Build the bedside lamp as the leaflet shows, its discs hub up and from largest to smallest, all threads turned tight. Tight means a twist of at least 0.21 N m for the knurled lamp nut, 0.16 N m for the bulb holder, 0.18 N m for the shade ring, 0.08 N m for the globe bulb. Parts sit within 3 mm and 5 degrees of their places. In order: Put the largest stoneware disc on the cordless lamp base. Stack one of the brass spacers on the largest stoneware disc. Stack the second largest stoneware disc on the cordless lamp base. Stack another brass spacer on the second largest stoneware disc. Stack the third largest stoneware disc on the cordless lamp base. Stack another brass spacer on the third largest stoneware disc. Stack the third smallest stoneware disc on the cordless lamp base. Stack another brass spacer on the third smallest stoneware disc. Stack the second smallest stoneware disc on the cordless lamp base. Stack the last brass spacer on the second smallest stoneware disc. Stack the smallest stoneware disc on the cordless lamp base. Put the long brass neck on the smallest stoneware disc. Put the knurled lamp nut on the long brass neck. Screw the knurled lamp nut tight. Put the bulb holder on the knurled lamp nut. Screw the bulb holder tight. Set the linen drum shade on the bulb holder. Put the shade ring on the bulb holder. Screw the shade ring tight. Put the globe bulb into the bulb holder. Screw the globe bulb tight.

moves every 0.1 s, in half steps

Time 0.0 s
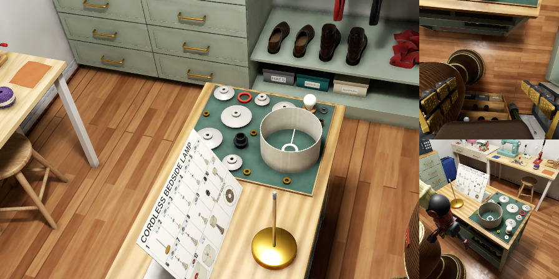C549 R636779511500600500524500597132e647636436

R501496498
B502496500
R503498497 B508487500
B515475500
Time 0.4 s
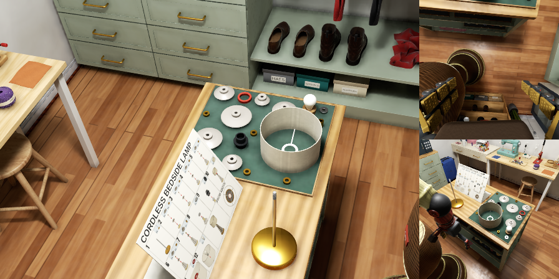C549 R636778513500600501524499597132e647636439

B522463500
B527454499
B531448499
R498498501 B533445499
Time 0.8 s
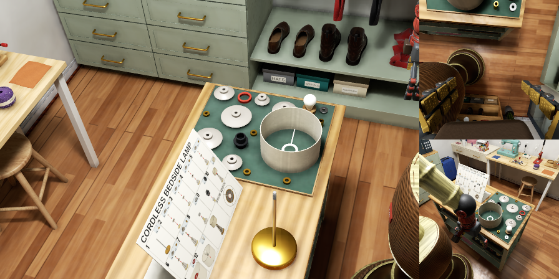C549 R630779533500600500524500597132e641636459

B532447500
B529452500
B524460500
B517471500
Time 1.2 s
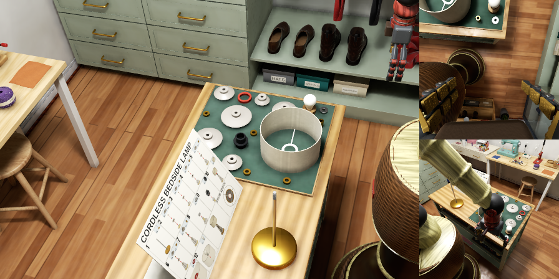C549 R622779557501600500524500597132e634636480

B509484500
hold
hold
hold
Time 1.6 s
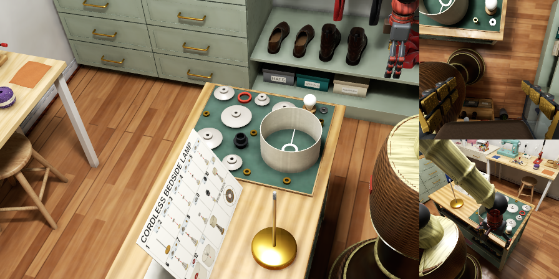C549 R622778559500600500524500597132e633636484

hold
hold
hold
hold
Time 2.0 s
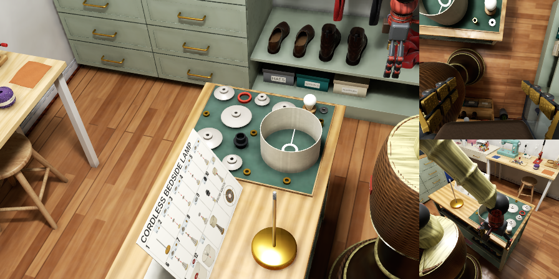C549 R621779560501600500524500597132e632636485

hold
hold
hold
R487500501499500502460
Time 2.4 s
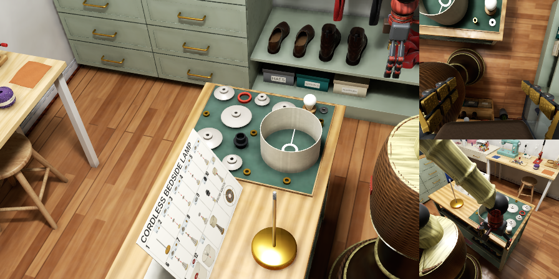C549 R621779559500600500524500597132e633636485

R470504502501498502460
R436514507502496507460
R406522512502494509500
R384528516503492513500
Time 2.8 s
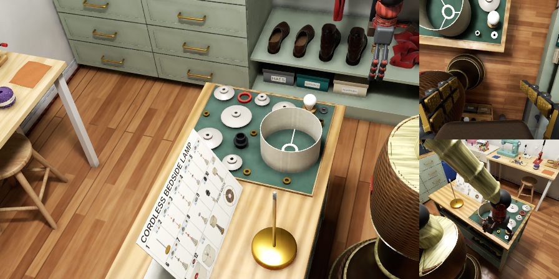C549 R609782561497600501522500597128e629637490

R373532517504490516460
R369532516504490518460
R370532514502492517460
R369530516502492517460
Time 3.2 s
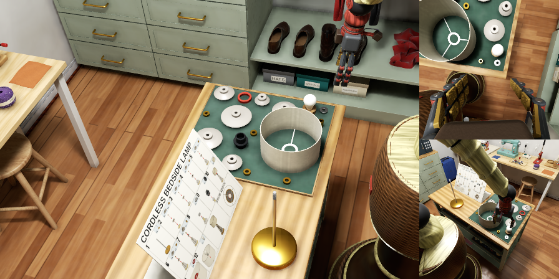C549 R579790566487599502516500599089e620642500

R369532516502490517460
R367532516504490518463
R369532516504492518500
R369530516502492517500
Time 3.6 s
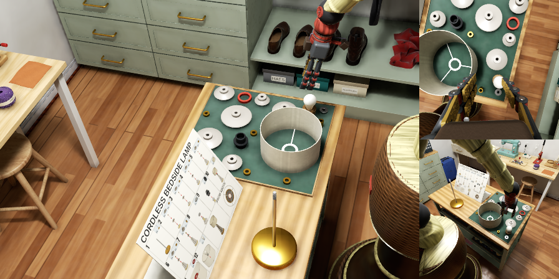C549 R552798570478597502510500600053e608650510

R369530518502492517500
R369530518502490517500
R369530516502490517500
R369530516502492517500
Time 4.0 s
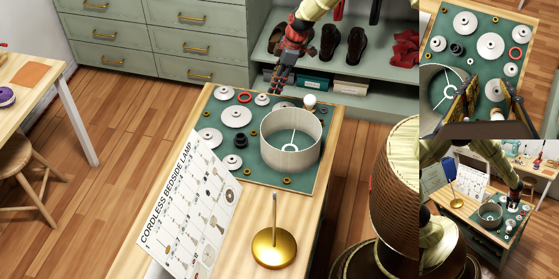C549 R525805574469595501503500600048e594660518

R369532516502492517500
R378542514500492515500
R393552512500492515500
R425568509501494513500
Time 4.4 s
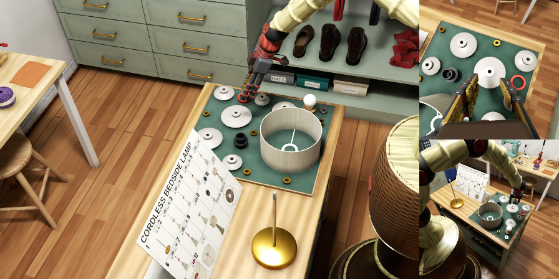C549 R501816578461592498498501600048e581674524

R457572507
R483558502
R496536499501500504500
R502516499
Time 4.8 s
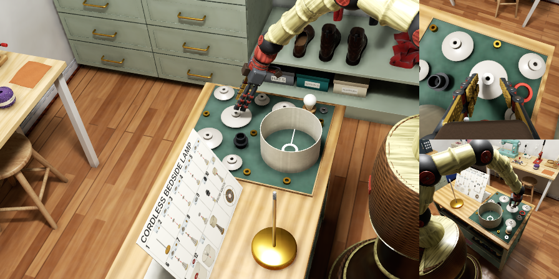C549 R497827578459591498497501600048e576685528

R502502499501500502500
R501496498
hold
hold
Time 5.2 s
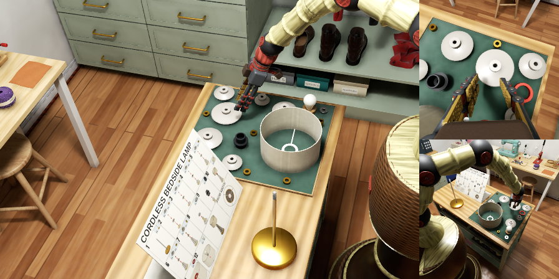C549 R497828578458591499497500600048e576686528

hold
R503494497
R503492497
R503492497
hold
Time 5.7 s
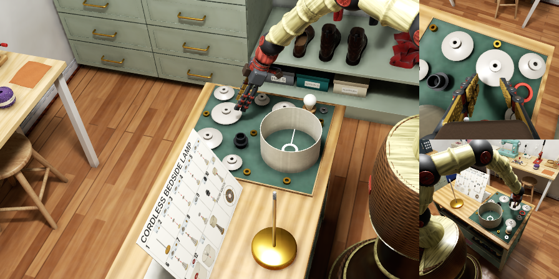C549 R497827578458591499497500600048e576686528

hold
R493496502
R482496505
R465498513500498500500
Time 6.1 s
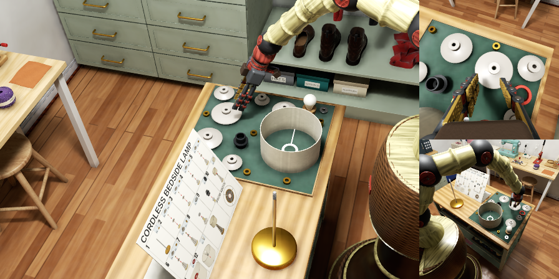C549 R494827579458591498497500600048e575686529

R456502517
R462502517
R477502508
hold
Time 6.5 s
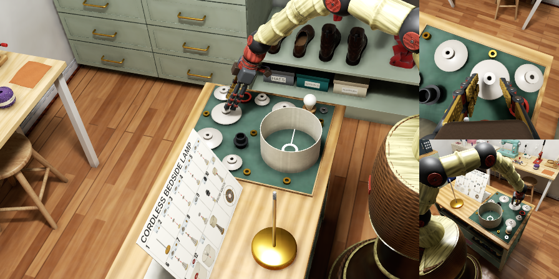C549 R487829583458591498496501600048e571691531

R499494498
hold
hold
R496506499
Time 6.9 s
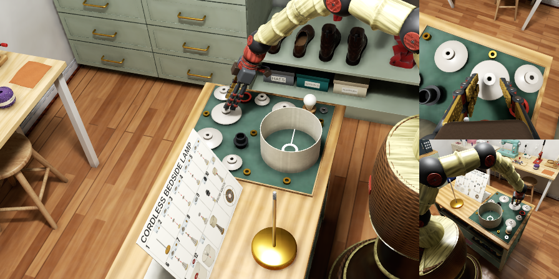C549 R487828583458591498496500600048e571691531

R490518497
R485530496500498500500
R481534495
R484528498
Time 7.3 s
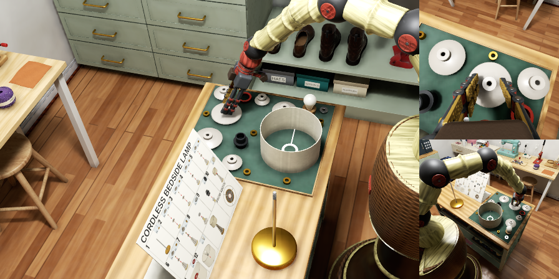C549 R483835582458591497495500600048e568697532

R492518498
hold
hold
R503498497502500501476
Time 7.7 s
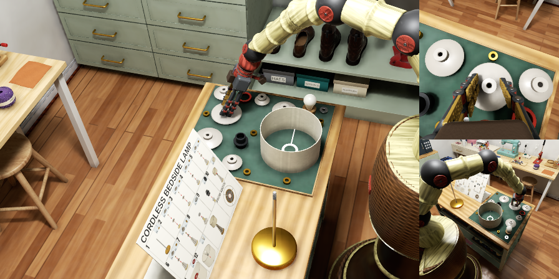C549 R483837582458591498495500600048e567699532

hold
R501496498
hold
hold
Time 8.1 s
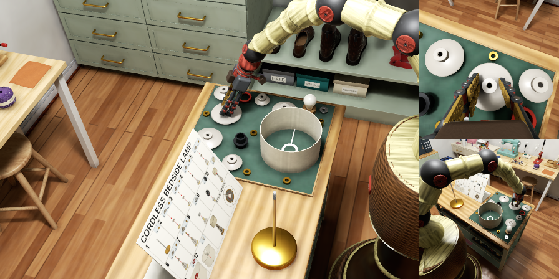C549 R483837582458591498495500600041e567699532

hold
hold
hold
hold
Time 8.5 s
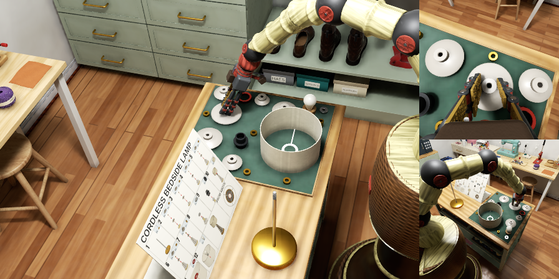C549 R483837582458591498495500600035e567699532

hold
hold
hold
R503480497
R503460490
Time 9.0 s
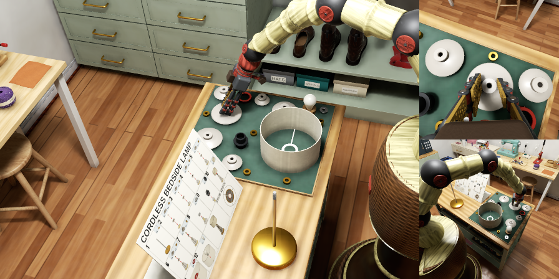C549 R483836582458591498495500600035e567698532

R504434464499492502500
R509420430500482500500
R513418400500474500500
R513422383500470500500
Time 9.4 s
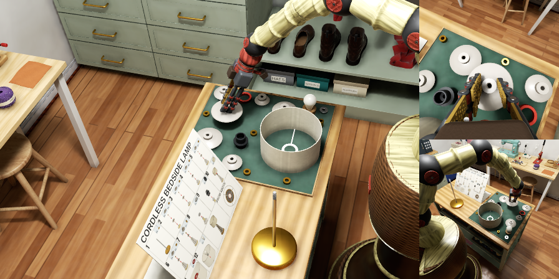C549 R484822571458591494485499599035e570685524

R515428378498468499500
R513428377498468499500
R513426377498468499500
R513426375500468500500
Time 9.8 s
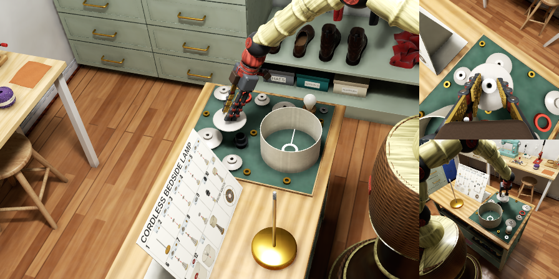C549 R486808546460591485464499593035e575672511

R515426376500466500500
R515426376498466499500
R515426376498468499500
R513426377498468499500
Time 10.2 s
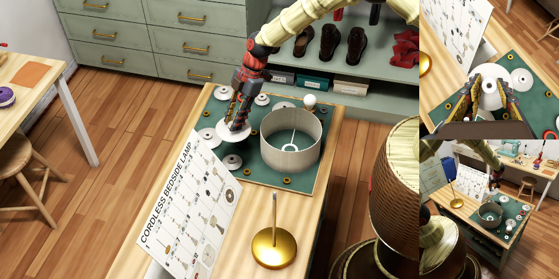C549 R488794521465591477444499583035e581660498

R513426377498468499500
R515426378498466499500
R515424378498466499500
R515424378498468499500
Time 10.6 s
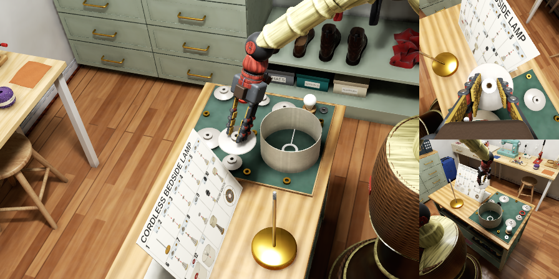C549 R491780496471591470427499568035e588651486

R514424379498468499500
R516426380498468499500
R516424380498468499500
R516428382498468499500
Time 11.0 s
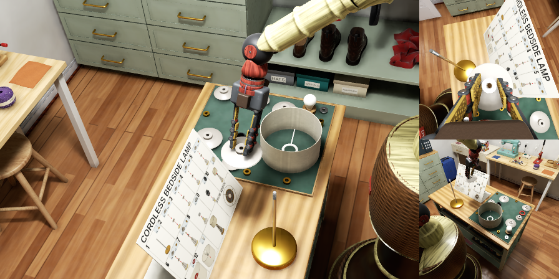C549 R493766471479591464414500550035e595645476

R514438394498472501500
R512452410498478499500
R509470436498488499500
R507482460
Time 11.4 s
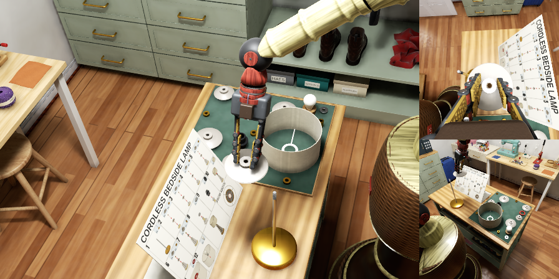C549 R495756452485591462407500537035e598643470

R505492483
hold
hold
hold
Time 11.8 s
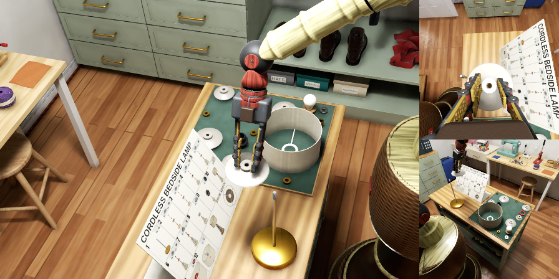C549 R495756449485591461407500537035e598642469

hold
hold
R503496503
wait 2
R503494503
hold
R506494500
R517496490
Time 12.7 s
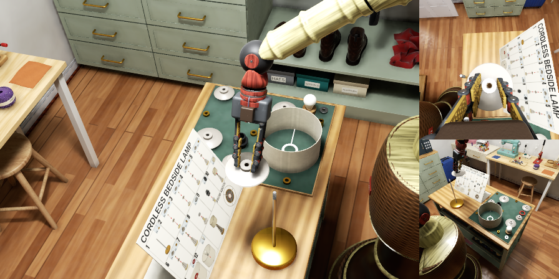C549 R495756449485591461407500537035e599642469

R531496477
R552496460
R567496446
R570498442500498500500
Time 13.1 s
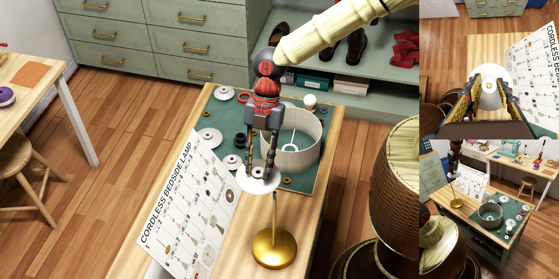C549 R504757441484591461407500537035e607640467

R561502452
R536514473
R515524490
R502532499
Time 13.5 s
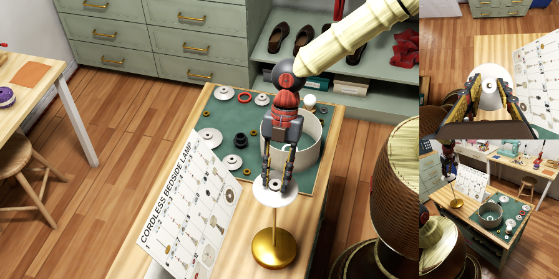C549 R512759434485591461407499536035e611640465

R501536502
R503556503
R504580501
R504600501e433530496
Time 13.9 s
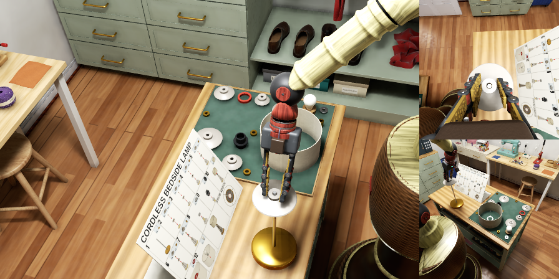C549 R512772434485591461407500536035e605643465

R502608499e426538496
R502612501e422546495
R502614501
R502612501
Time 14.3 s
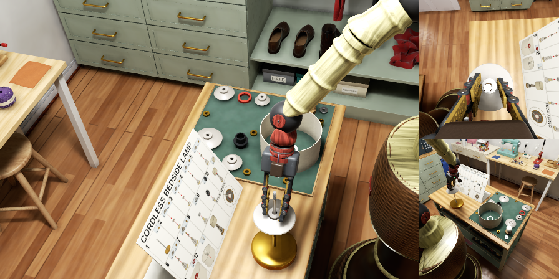C549 R512796434486591461407501536035e590652464

R502612501
R500612500
R500610500
R500594500499502502500
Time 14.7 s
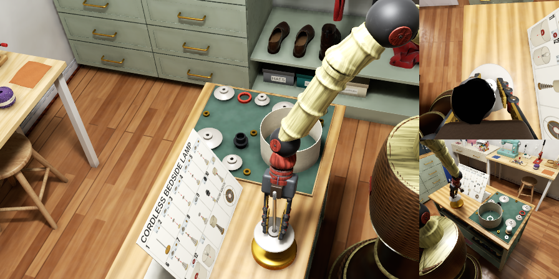C549 R512820434486591461407501536035e577667464

R500576500
R500548500499500502500
R500524500
R500506500
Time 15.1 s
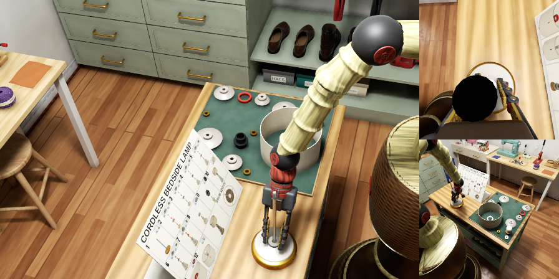C549 R512832434485591461407500536035e573677464

R500502500499500502512
hold
hold
hold
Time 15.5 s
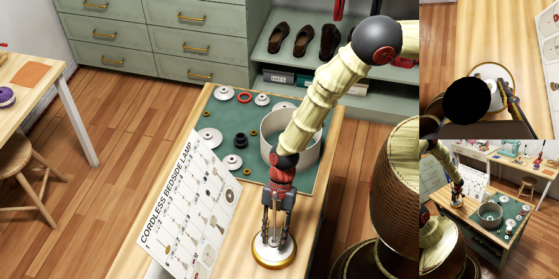C549 R512832434486591461407501536039e572677464

hold
hold
R504498501
hold
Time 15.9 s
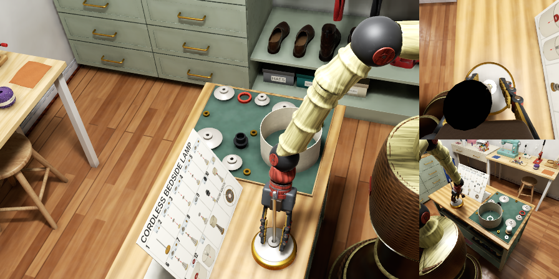C549 R512833434485591461407500536047e572677463

hold
R508482510
R511462520
R519428536
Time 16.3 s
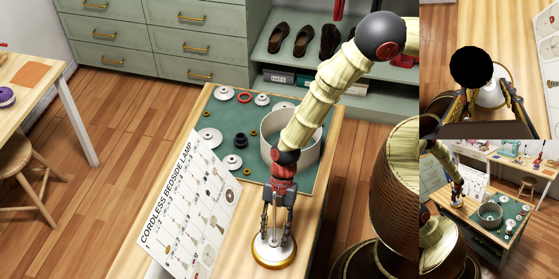C549 R513828436485591461407500536047e575675465

R526402551500498500500
R529386562
R528380564
R528380564501498498500
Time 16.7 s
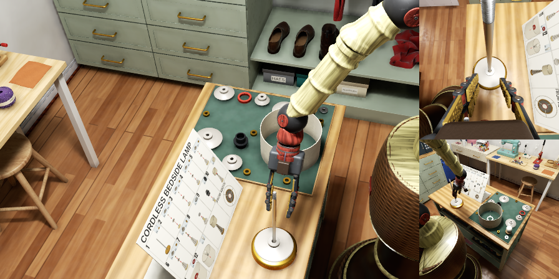C549 R518805448484590460407499535047e589659470

R528378564501496498500
R530378564
R528378566
R522382572501498498500
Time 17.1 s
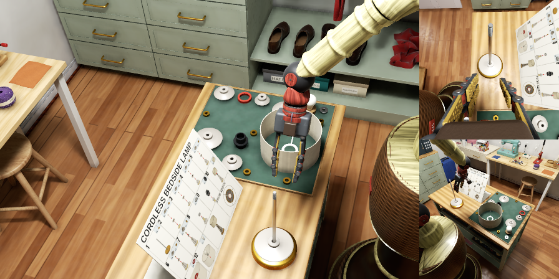C549 R523781461484590460406499534047e606646472

R509388579501496498500
R484408591
R454432599501496498500
R425472600501496498500e421512547
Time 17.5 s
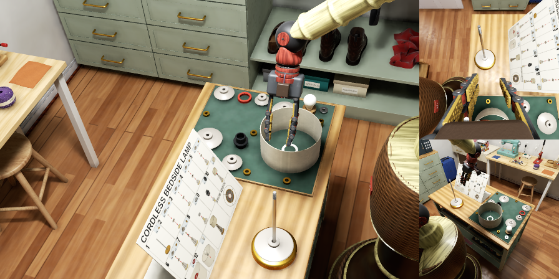C549 R518764480486590460405499532047e611642475

R406504595501496498491e395528556
R398530586501496498500e386544560
R398542578e391558559
R399546574501498502500e393566558
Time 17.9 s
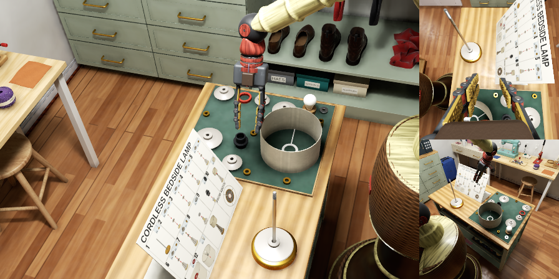C549 R497771497489590459404502529046e589650487

R399546574e397572557
R397544575501498502500e399580558
R397546573e399590558
R395550573501498502500e404598557
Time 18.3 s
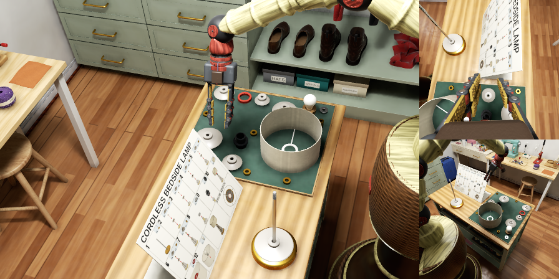C549 R475780512489590459404501527038e569665499

R398554572e407608553
R405562567501498502500e413618553
R413574561501498502500e418628548
R426592552
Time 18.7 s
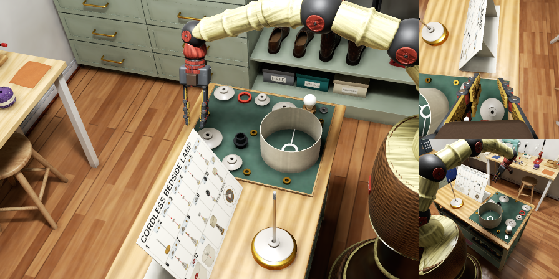C549 R456794526490590458403501525038e552687509

R438608543501500502500
R457622530501498502500
R472628519
R489620509
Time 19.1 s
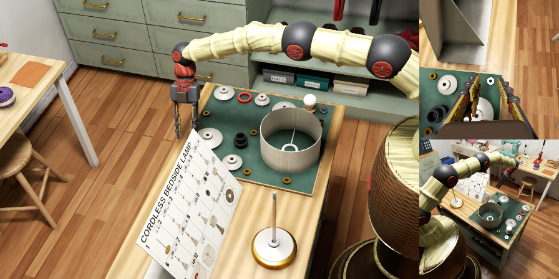C549 R447819532491590458403501523038e542713515

R499604502501500502500
R502572499
R503544497
R501518498
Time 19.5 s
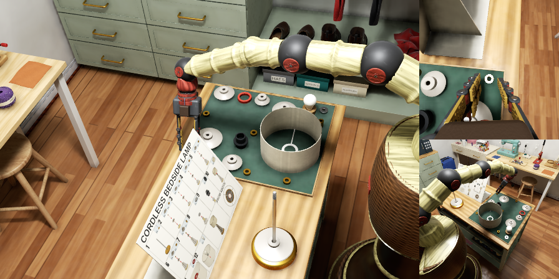C549 R447833533491590458403501523038e540725517

hold
hold
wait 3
R503494497
R504494495
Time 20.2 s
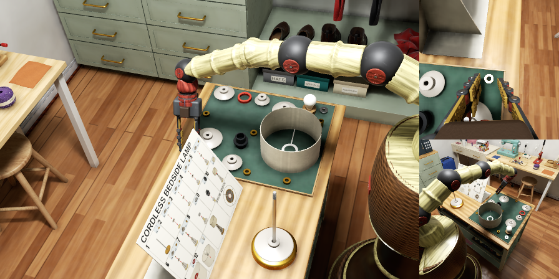C549 R447834533490591459403500523038e540726517

hold
hold
hold
R502506492
R501516488
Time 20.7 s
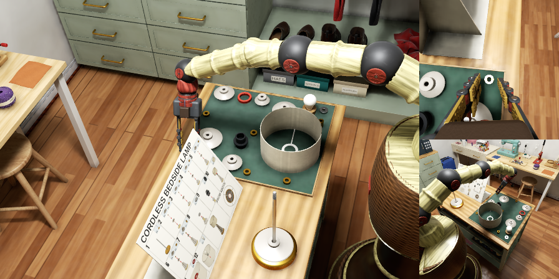C549 R447834532490591459403500523038e539726516

R501528482
R499532481
R501528482
R501518488
